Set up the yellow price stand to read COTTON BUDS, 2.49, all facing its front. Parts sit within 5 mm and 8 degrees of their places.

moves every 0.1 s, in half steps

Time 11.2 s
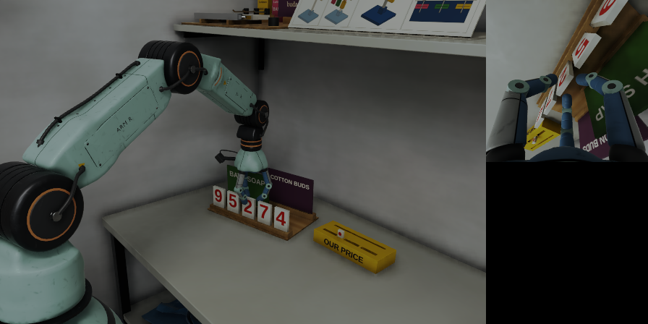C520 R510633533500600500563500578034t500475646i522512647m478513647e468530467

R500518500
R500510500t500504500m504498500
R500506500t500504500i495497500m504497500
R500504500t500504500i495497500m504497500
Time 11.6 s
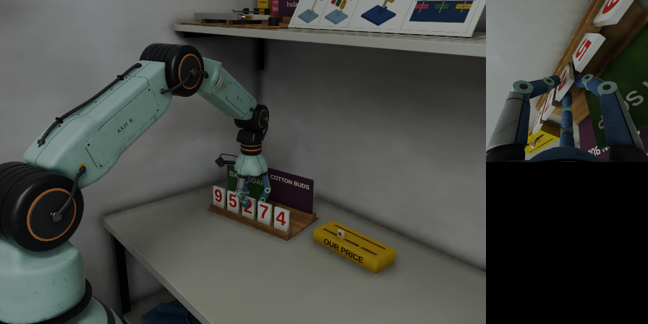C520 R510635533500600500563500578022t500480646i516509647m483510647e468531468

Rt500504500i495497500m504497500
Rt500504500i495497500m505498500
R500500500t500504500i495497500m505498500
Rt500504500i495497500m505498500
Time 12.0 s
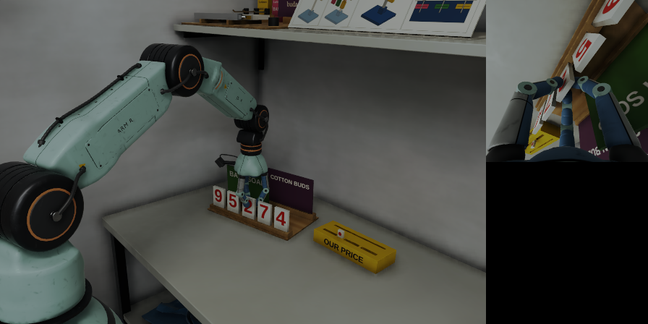C520 R510635533500600500563500578012t500485647i511506647m488507647e468531468

Rt500499500i499499499m505497500
Rt500499500m505497500
Rm505496499
Rm506496499
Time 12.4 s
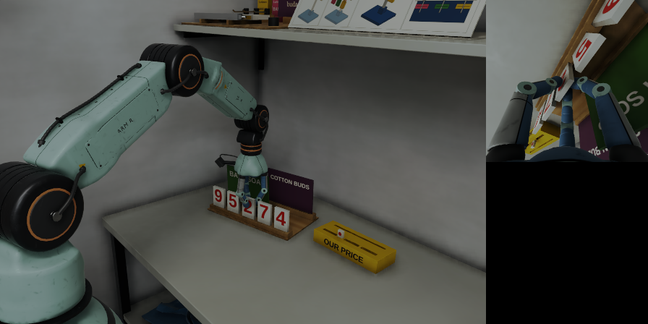C520 R510635533500600500563500578009t500483647i510506646m492505647e468531468

R500498500t500507497i493496496m508495495
R500484500t500513494i485492491m514491490
R500468500t500517491i480489487m518488485
R501452501
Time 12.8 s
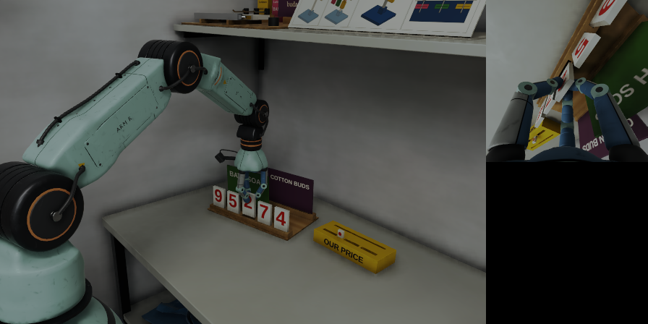C520 R510630533500600500563500578003t500485646i506504645m495504646e467529467

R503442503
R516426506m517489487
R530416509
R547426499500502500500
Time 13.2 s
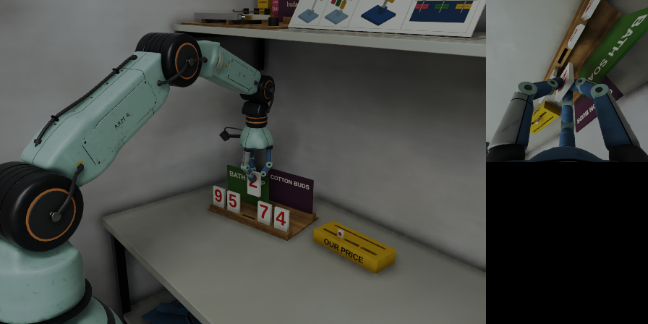C520 R515614534500600500563500577003t500485646i506504645m495504646e467526465

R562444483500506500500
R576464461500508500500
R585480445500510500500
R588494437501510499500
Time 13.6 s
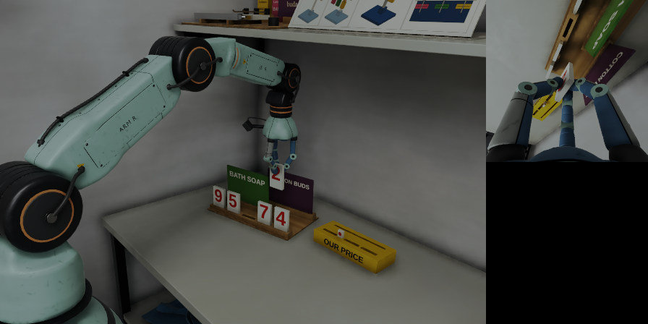C520 R532607525500600500568500573003t500485646i506504645m495504646e474527461

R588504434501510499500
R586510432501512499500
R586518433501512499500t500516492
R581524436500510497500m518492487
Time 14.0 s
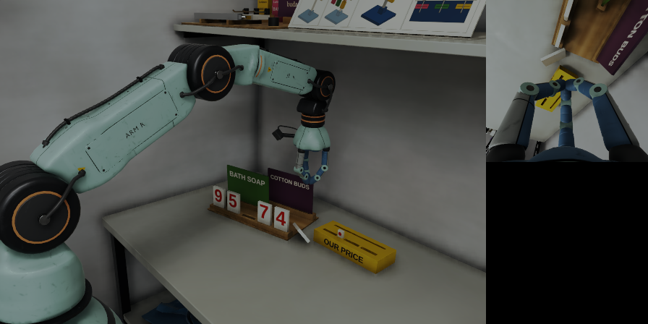C520 R551610510501600502574498567000t500491644i506501644m495501645e484530454

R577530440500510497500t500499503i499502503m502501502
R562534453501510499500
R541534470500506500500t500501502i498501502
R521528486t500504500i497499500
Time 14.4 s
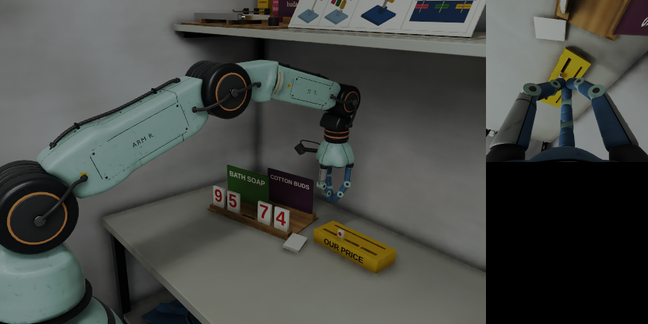C520 R562617501501600502578498563001t500489647i507503648m494503648e492537450

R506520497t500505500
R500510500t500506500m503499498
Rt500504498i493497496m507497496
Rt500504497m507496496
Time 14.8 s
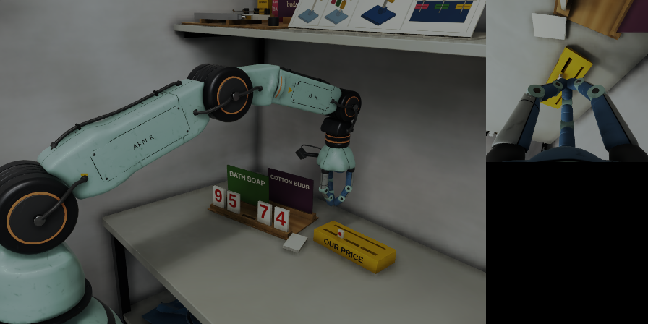C520 R563619501501600501578498563000t500492648i506504648m494504648e492539450

Rm506496496
R497500500500502500500t500504498m507496496
R492506500500506500500t500495500i502501499m498501498
R485512502500512500500t500479501i518511500m482511500
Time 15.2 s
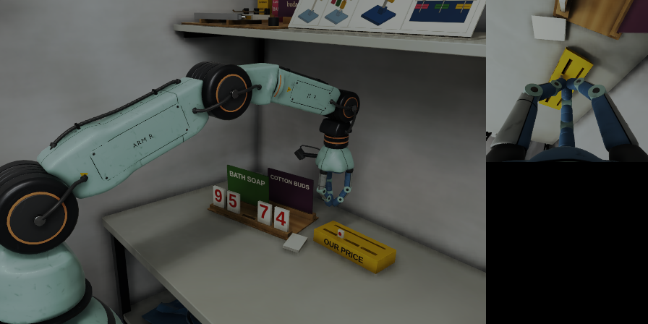C520 R561620501502600501580498560002t500489647i507504647m493504647e492538450

R475520501500522500500t500472500i529517499m471517499
R466526501500528500500t500473500i527516500m473516500
R459530503499532501500t500484499
R459532503500534503500
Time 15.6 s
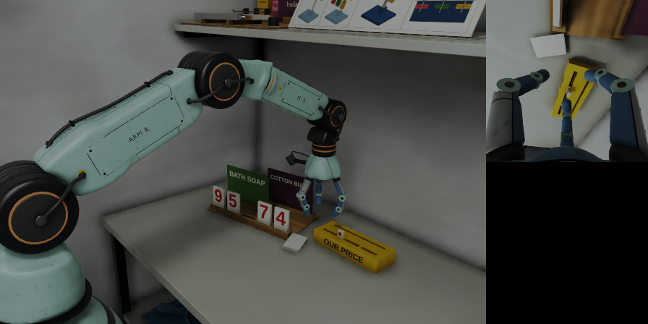C520 R554626501501600501591498541065t500459647i535520647m465520647e489533451

R458534505500536503500
R456532503499536501500
R460530502499532501500
R463530502499530501500
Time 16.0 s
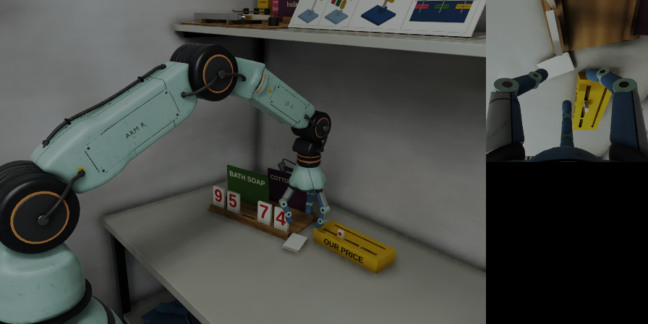C520 R545633502500600500599500517068t500458647i537521647m463521647e485530452

R470524503499524501500
R480516501500516500500
R490508499500508500500
hold
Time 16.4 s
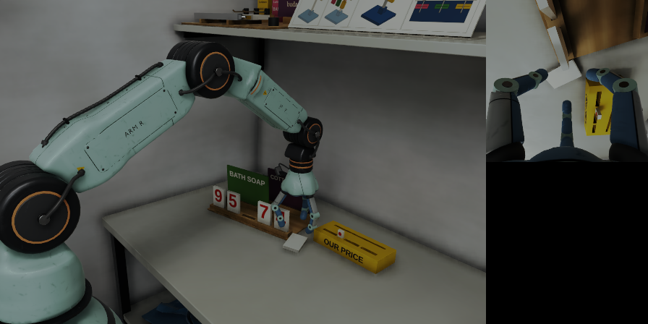C520 R541636502500600500600500506068t500458647i537521647m463521647e484529453

hold
hold
R500516500
R501532501
R503540500
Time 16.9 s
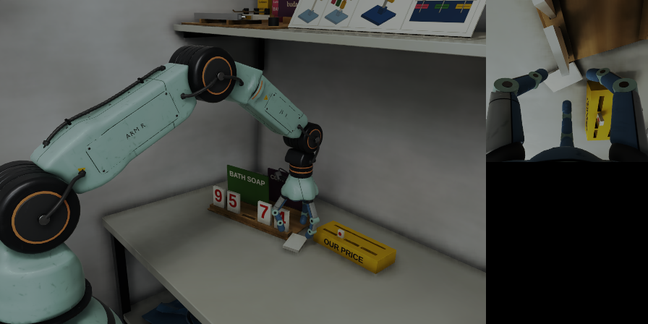C520 R541640502500600500600500506068t500458647i537521647m463521647e485531454

R503540500501502501500
R501532499
R500528500t500506500i494497500m506497500
R500516500t500502499i498499499m503499499
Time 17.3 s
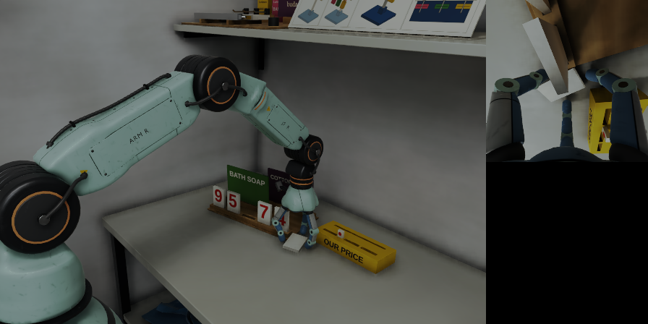C520 R541647502499600500600501505063t500461647i534520647m466520647e486535455

R500508500t500506499i492495498m508495498
Rt500505500i495497500m505497500
R500504500
Rt500504501i497498501m503498501
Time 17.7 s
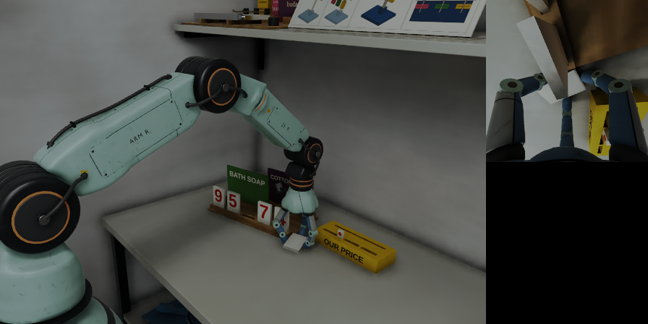C520 R541648502500600500600500505052t500466647i529517647m471517647e487536455

R500500497t500501500i499499500m501499500
R495500487t500506498i493496497m508496497
R491502478500502500500t500511496i487493495m514492495
R486500468t500513496i484491494m516490494
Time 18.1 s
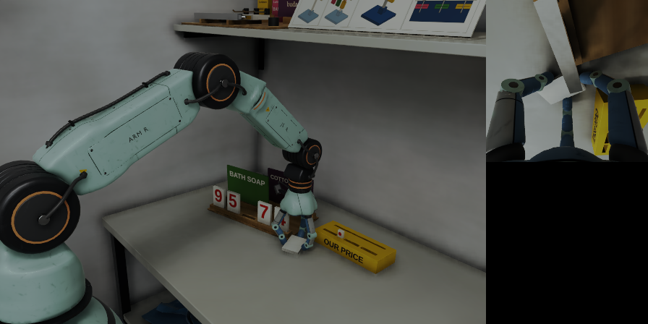C520 R540648499500600500600500504047t500468646i527515646m473516646e486534454

R480500460500504500500
R470500459500506500500
R463500463500506500500t500512496i486493495
R456500471500506500500
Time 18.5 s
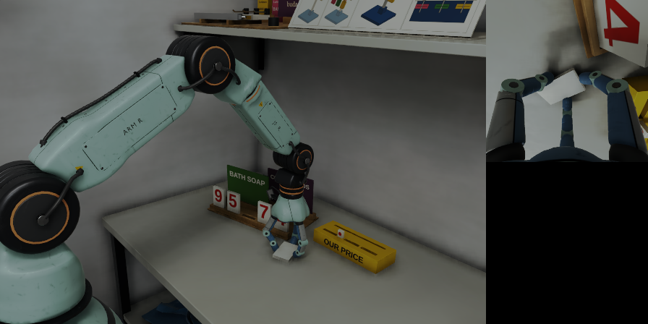C520 R533648490500600501600500500046t500468646i526515646m473516646e484526450

R451500480499508501500m514490494
R447500487499508501500
R449500491500506500500
R446500494500506500500
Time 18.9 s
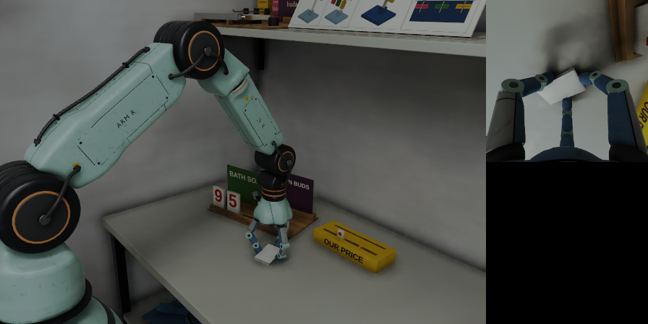C520 R521648487500600500600500495046t500468646i526515646m473516646e479520450

R449500497500508500500
R470500497
hold
R500500500499500501500
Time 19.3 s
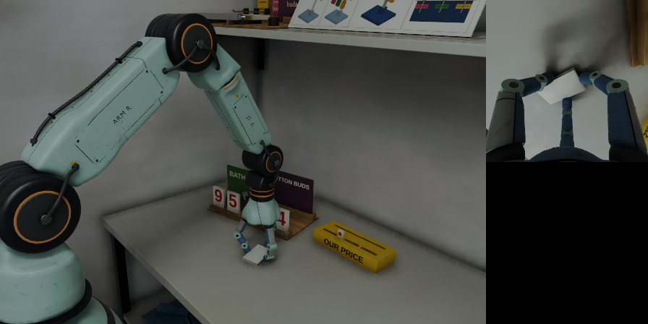C520 R516648487500600500600500492046t500468646i526515646m473516646e476517450

R501500501
hold
R496500502
R477500501500504500500m514489494
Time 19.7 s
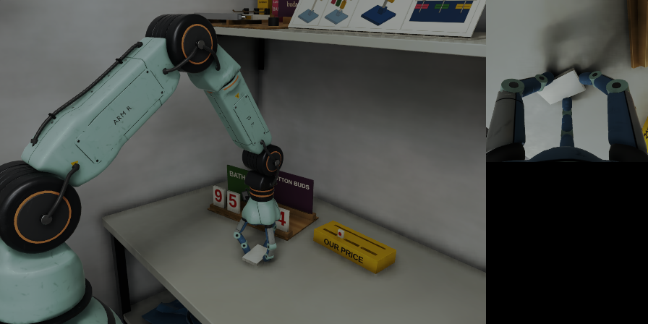C520 R515648487500600500600500492046t500468646i526515646m473516646e476517450

R456500501500506500500
R446500500500508500500
R445500501500508500500
R446500502500508500500
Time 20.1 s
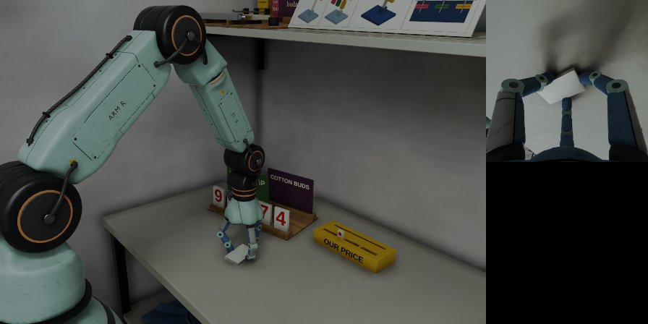C520 R503648487500600500599500486046t500468646i526515646m473515646e471513451

R445500504500508500500
R446500505500506500500
R446500502501506501500
R448500504501508501500
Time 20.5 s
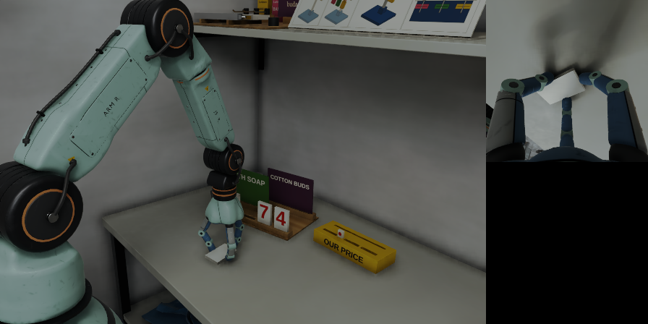C520 R491648488500600500598500481046t500468646i526515646m473515646e465510453

R446500505499508501500
R445500504499508501500i488492495m514489494
R446500502500506500500
R446500505500506500500
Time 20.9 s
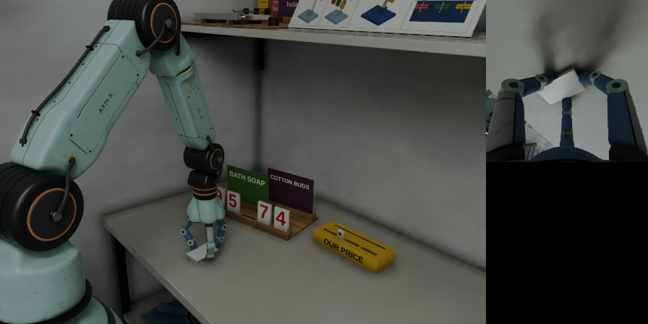C520 R479648489500600500597500475046t500468646i526515646m473515646e459508454

R446500505500508500500
R448500504500506500500
R445500504501506501500
R445500504501506501500
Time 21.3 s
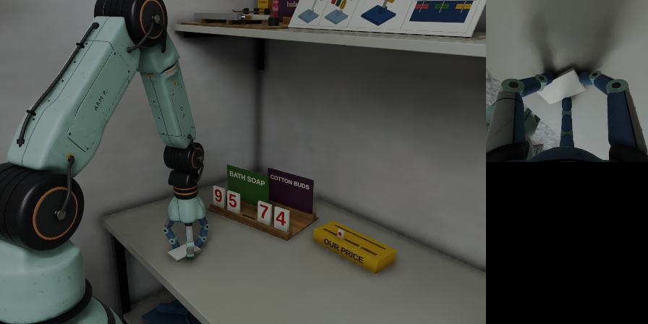C520 R467648490500600500595500470046t500468646i526515646m473515646e453506456

R446500505500506500500
R446500505499506501500
R446500505499506501500
R446500505
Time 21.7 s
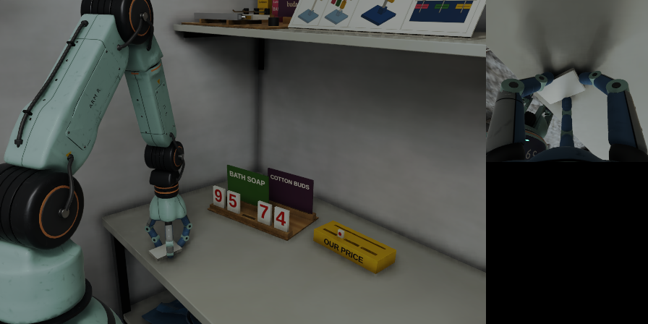C520 R456648491500600500594500466046t500468646i526515646m473515646e446505458

R446500505500504500500
R448500504
R452500505501504501500
R461500505
